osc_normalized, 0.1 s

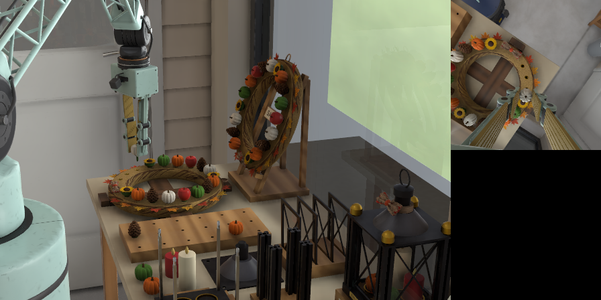R 909 -442 115, -1 0 -100, 90 43 0, 35. Base. Camera -1123 -54 858, 89 -29 -35, -31 -95 1

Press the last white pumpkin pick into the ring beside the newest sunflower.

[-0.001, -0.001, -0.048, 0.000, 0.000, 0.000, 0.71, 0.000, 0.000, 0.000]
